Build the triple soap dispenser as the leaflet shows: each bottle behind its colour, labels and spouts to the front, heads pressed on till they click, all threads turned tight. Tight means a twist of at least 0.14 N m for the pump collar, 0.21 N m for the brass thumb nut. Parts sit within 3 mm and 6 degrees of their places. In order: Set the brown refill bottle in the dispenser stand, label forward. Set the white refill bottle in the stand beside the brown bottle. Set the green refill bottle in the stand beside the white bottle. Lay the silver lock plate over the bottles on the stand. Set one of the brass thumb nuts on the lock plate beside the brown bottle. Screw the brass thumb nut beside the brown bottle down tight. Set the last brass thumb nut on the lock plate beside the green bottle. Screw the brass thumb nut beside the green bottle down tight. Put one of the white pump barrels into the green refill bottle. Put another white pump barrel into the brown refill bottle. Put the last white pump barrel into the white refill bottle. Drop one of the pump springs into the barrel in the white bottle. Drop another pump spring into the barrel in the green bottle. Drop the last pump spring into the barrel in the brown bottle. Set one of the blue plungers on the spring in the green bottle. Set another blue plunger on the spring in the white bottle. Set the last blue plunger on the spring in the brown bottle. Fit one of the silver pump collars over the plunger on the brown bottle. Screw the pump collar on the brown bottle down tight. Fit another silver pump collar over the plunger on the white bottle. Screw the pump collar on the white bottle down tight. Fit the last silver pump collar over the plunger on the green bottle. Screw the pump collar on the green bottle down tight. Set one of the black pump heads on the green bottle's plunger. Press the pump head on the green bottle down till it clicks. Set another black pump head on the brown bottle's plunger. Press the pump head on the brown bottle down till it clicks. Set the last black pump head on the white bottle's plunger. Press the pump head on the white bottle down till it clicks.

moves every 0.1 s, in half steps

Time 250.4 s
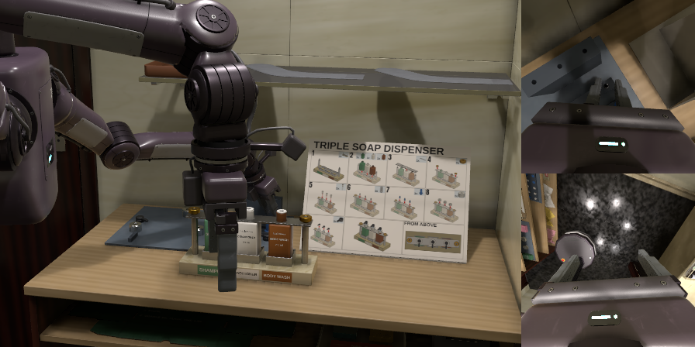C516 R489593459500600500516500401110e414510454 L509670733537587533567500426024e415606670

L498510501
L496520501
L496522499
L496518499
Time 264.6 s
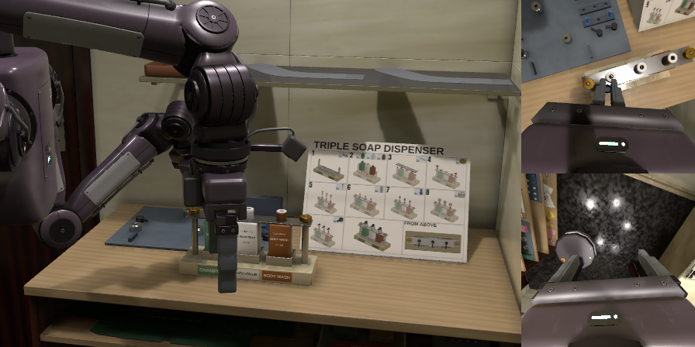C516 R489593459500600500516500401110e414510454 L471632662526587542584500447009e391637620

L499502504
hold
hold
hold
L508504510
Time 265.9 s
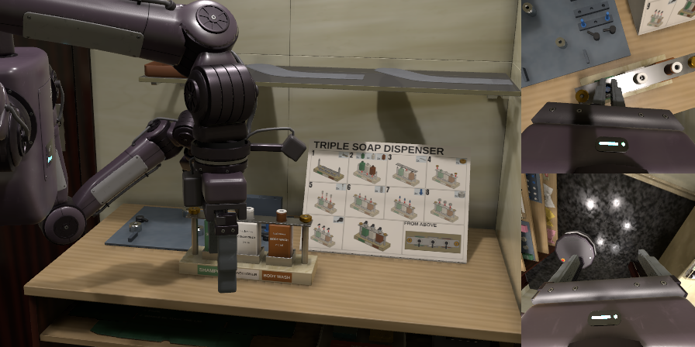C516 R489593459500600500516500401110e414510454 L476638667526587542585500447009e392637626

hold
L496500501
hold
L498500501500500500516
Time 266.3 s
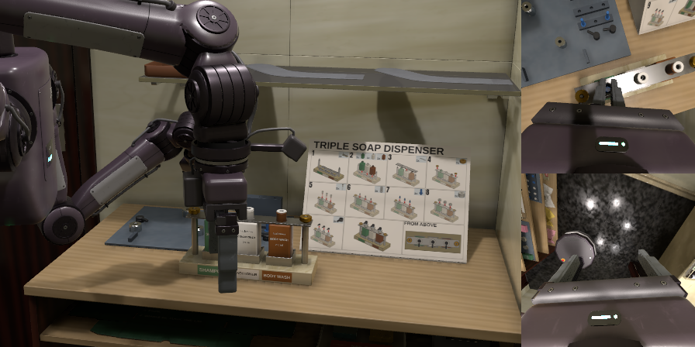C516 R490593459500600500516500401110e414510454 L476638667526587542585500447009e391637626

hold
hold
hold
hold
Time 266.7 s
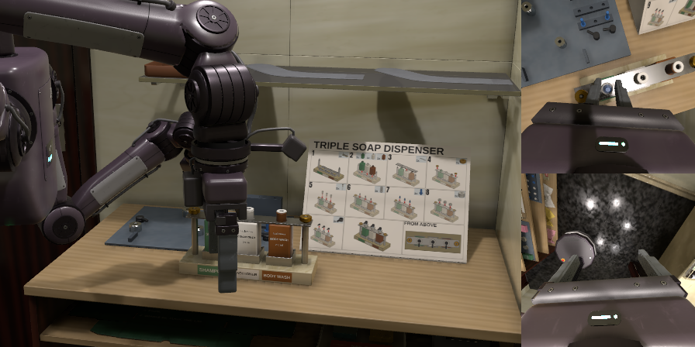C516 R489593459500600500516500401110e414510454 L476638667526587542585500447025e391637627

hold
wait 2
L497482503
L497466503
L500468511
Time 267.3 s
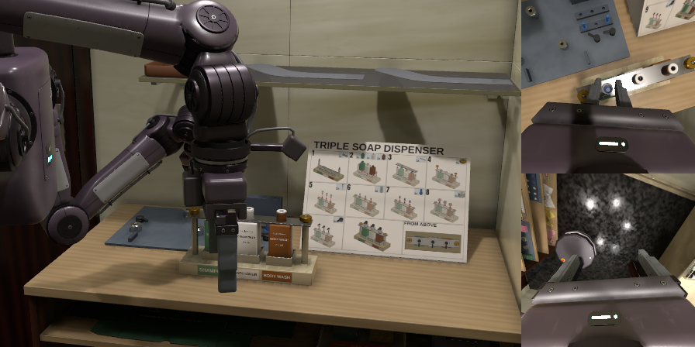C516 R489593459500600500516500401110e414510454 L476634668526587542584500446025e394636625

L502478523
L505496543
L507516559
L508534574
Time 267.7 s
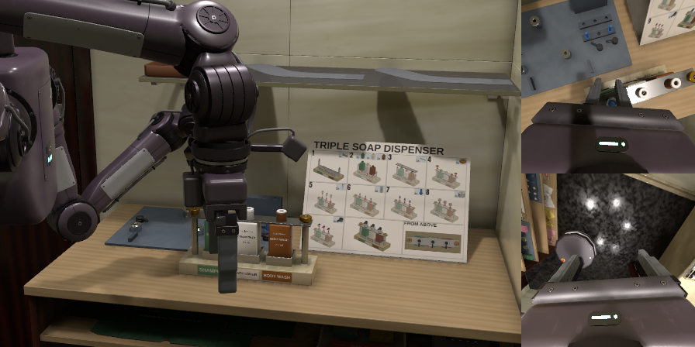C516 R490593459500600500516500401110e414510454 L478635678526587541585500447025e398635627

L509546582
L510552586
L510552586
L509554584
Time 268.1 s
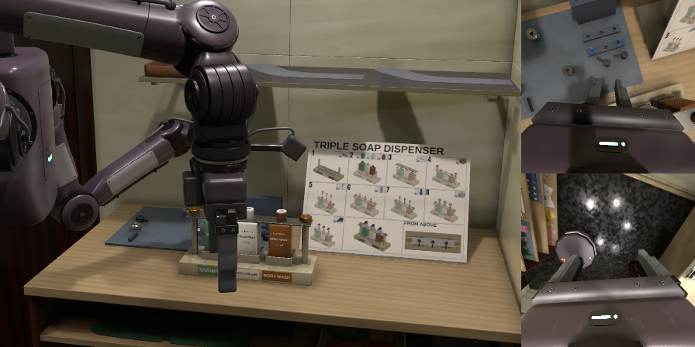C516 R489593459500600500516500401110e414510454 L481647697526587541585500447025e395633639

L509554584
L509554582
L511554581
L509552578
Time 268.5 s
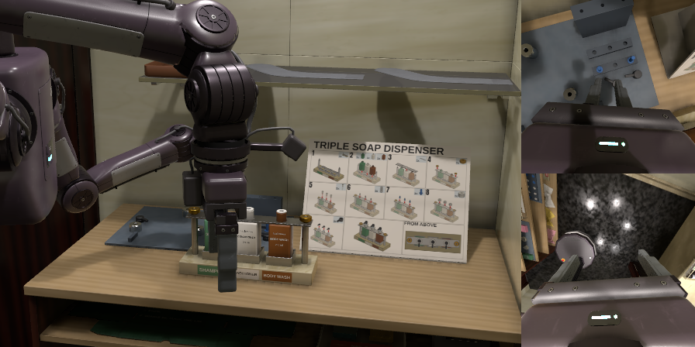C516 R489593459500600500516500401110e414510454 L483659715526587541585500447025e392627654

L508546569
L507536555
L505524537
L500512517
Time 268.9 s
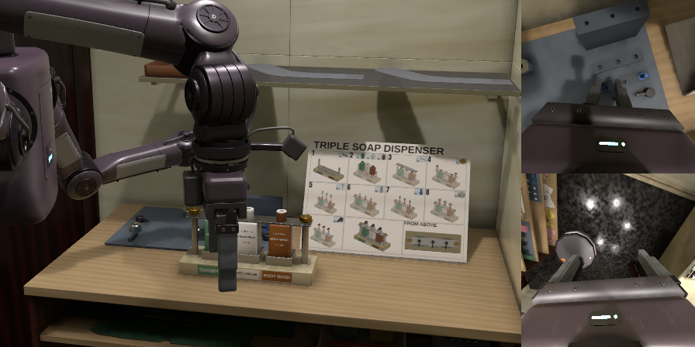C516 R490593459500600500516500401110e414510454 L485667726526587541585500447025e393622662

hold
hold
hold
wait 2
L499498498
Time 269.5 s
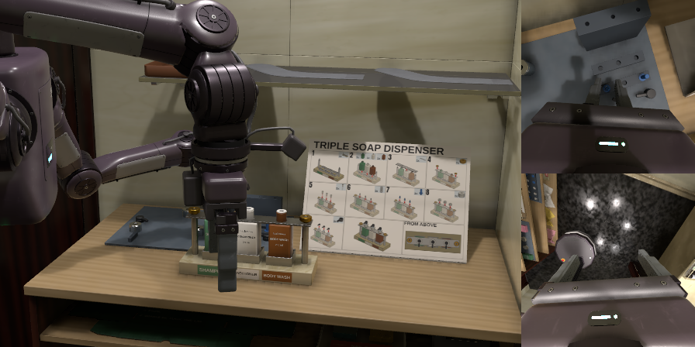C516 R489593459500600500516500401110e414510454 L485667726526587542585500447025e393621663

hold
L499498498
L499498498
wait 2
L498514501
L496530501
